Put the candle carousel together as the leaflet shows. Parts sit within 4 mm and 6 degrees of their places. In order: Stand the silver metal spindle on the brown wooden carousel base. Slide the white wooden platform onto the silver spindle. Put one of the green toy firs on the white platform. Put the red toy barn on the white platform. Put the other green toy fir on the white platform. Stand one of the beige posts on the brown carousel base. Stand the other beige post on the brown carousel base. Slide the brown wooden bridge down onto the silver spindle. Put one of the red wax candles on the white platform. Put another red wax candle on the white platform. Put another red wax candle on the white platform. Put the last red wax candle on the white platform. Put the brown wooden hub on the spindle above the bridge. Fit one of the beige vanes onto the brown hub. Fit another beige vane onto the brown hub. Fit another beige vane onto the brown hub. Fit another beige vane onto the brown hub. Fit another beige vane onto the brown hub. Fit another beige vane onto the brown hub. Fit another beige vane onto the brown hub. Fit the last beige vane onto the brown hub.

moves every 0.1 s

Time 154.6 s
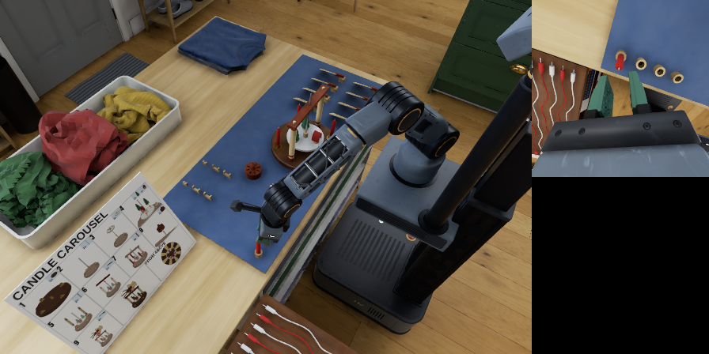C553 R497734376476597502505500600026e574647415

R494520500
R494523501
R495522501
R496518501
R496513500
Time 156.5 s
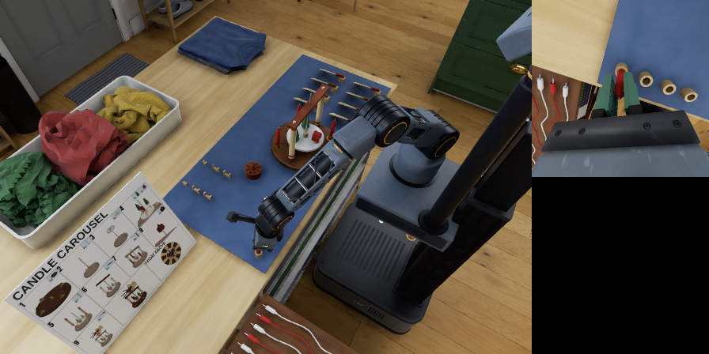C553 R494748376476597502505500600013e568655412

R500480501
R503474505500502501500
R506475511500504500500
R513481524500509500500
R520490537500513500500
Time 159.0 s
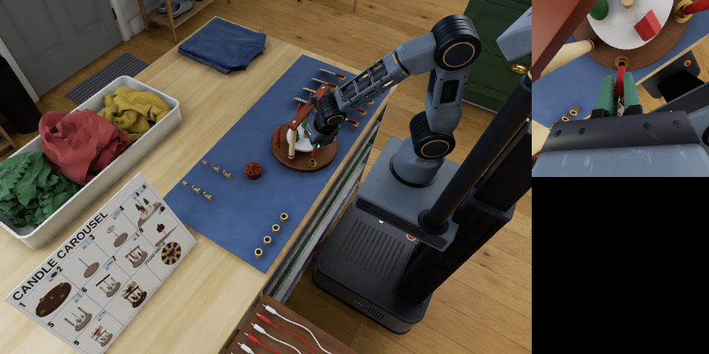C553 R542731461490597522589499545013e609624445

R499509500
R500516500501500501500
R500516500
R500511500
R500508500
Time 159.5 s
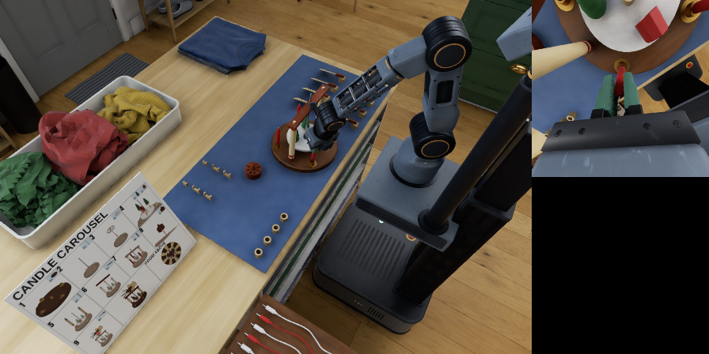C553 R542737461489597523589499545013e603626446

R500506500
R500504500
hold
hold
hold
R500502500
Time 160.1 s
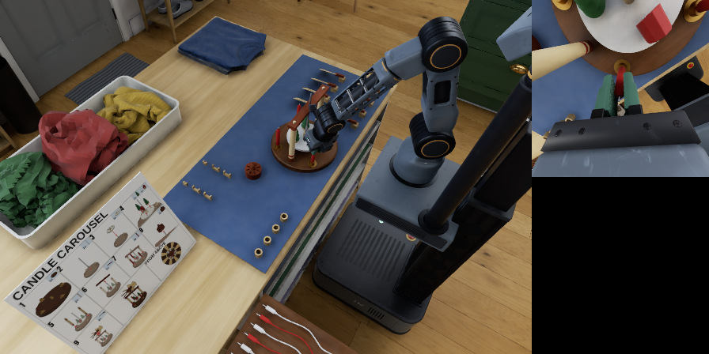C553 R542739461489597523589500545013e602626446

R500505500
R500507500
R500506500
R500504500
hold
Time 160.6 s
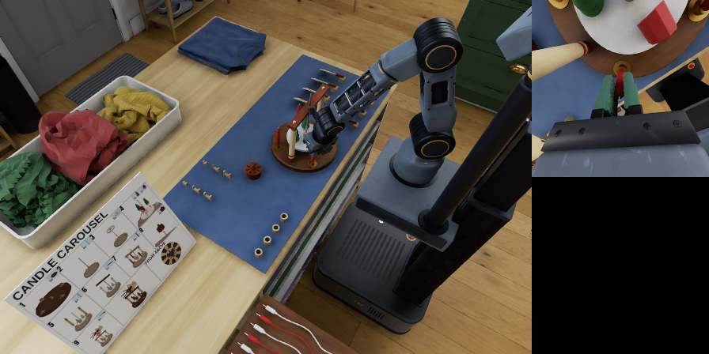C553 R542742461489597523589500545013e599627446

hold
R500500500500500500513
hold
hold
hold
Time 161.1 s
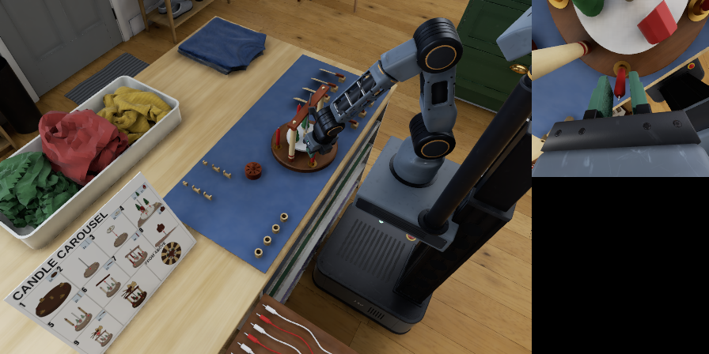C553 R542742461489597523589500545026e599627446

hold
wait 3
R500491500500500500540
R500481500500500500540
R500475500500500500540
R498475498500499499540
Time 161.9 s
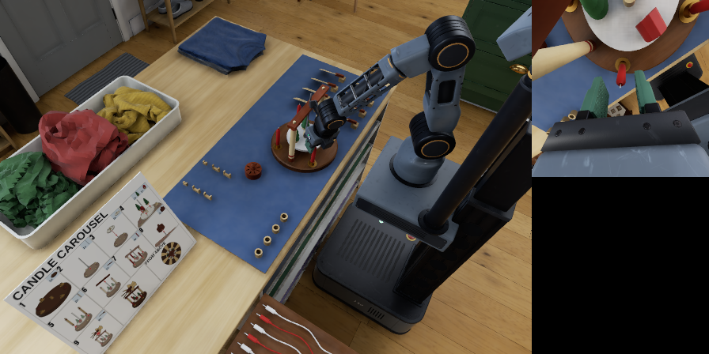C553 R542735461489597523589500545040e605625445

R489481489502497498538
R479488480505495497500
R470500475506493498500
R464509475506492499500
R459514480506491502500
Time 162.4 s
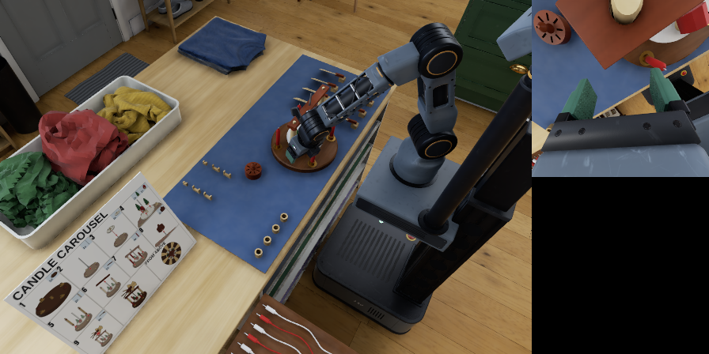C553 R529731451490595530584492554078e597627442

R455516487505491505500
R453518494503491506500
R453518499501492506500
R455517504499495505500
R458516507498496504500
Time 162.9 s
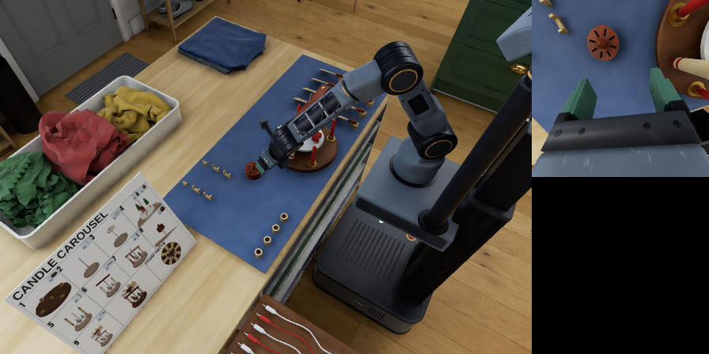C553 R501741448476592531575497566078e578638439

R468513508498498502500
R479509506498499501500
R489504504
hold
hold
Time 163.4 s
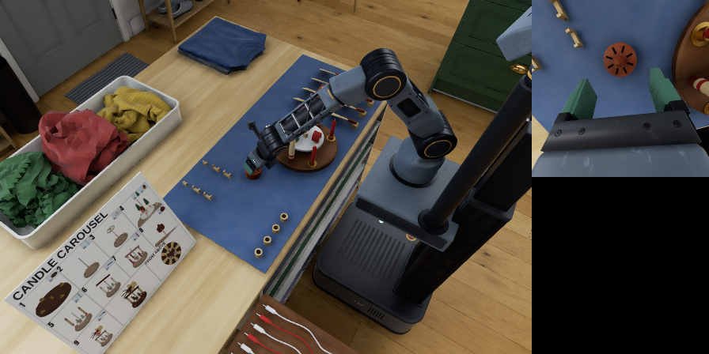C553 R493744450475592529574499567078e570643440

hold
R497509503
R495518506
R493523508
R493524508
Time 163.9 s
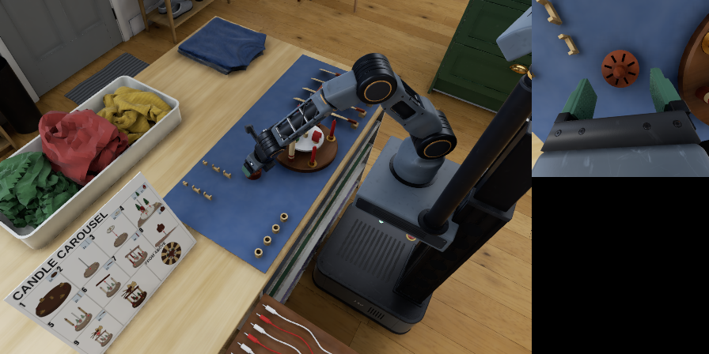C553 R491752453475592529574499567078e566647441

R494523507
R494521506
R496516505
R497512504
hold
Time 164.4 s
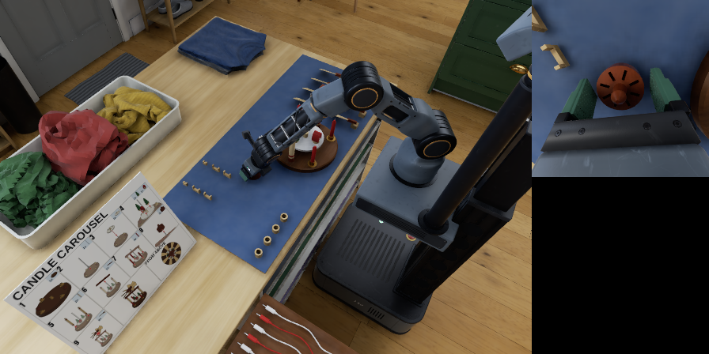C553 R489761455475592529574499567078e560654442

hold
R500499500
R500500500
R500500500500500500460
R500500500500500500460
R500500500500500500460
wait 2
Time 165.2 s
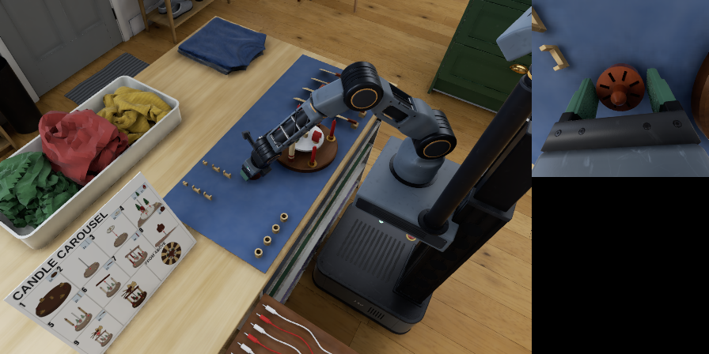C553 R488761455475592529574499567070e560655443

R500500500500500500460
R500500500500500500460
R500500500500500500490
R500500500500500500490
R500500500500500500490
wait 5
R500489501
R501478501500499500500
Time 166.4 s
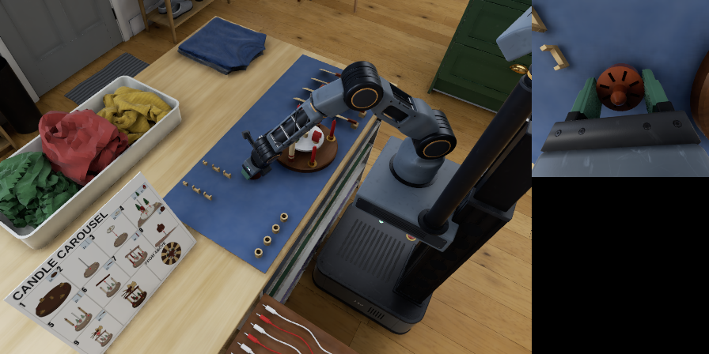C553 R488760455475592529574499567058e561654443

R504469503500496498500
R506463506501493496500
R508457509501490495500
R511454511502488494500
R513454512502487494500
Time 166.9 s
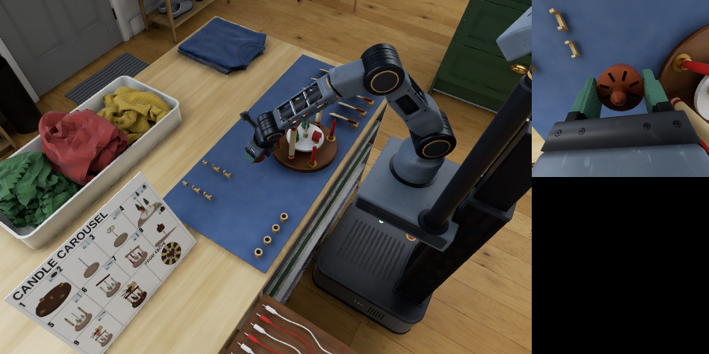C553 R492738459477593527563493578058e572642445

R514454512502486495500
R517454513502486495500
R520455514501487496500
R523457514500487497500
R525460514500487498500
